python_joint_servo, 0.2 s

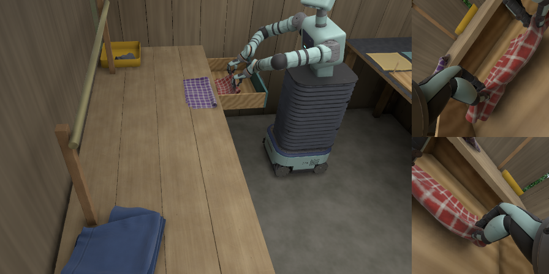R joints 50 50 -54 107 41 -82 95, 561 -180 739, 12 0 -99, 99 -5 12, 0, tips 10 27 104, 18 38 104, 4 40 106. L joints 95 29 -104 92 51 -69 121, 560 -8 739, 12 1 -99, -97 20 -11, 0, tips 13 -29 105, 18 -42 105, 3 -40 105. Torso joints 171. Base. Camera 1045 1801 1893, -12 -74 -66, -99 13 4
right.servo_j([0.879, 0.880, -0.942, 1.867, 0.723, -1.429, 1.660])
right.gripper.move(0.000)
right.move_thumb(0.010, 0.027, 0.104)
right.move_index(0.018, 0.038, 0.104)
right.move_middle(0.004, 0.040, 0.106)
left.servo_j([1.663, 0.508, -1.817, 1.614, 0.888, -1.196, 2.109])
left.gripper.move(0.000)
left.move_thumb(0.013, -0.029, 0.105)
left.move_index(0.018, -0.042, 0.105)
left.move_middle(0.003, -0.040, 0.105)
torso.move(0.171)
base.move(0.000, 0.000, 0.000)

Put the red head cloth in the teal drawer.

right.servo_j([0.865, 0.879, -0.946, 1.870, 0.724, -1.426, 1.662])
right.move_thumb(0.018, 0.066, 0.083)
right.move_index(0.014, 0.015, 0.088)
right.move_middle(0.005, 0.025, 0.097)
left.servo_j([1.650, 0.503, -1.818, 1.616, 0.888, -1.197, 2.112])
left.move_thumb(0.018, -0.068, 0.082)
left.move_index(0.015, -0.016, 0.089)
left.move_middle(0.004, -0.028, 0.098)
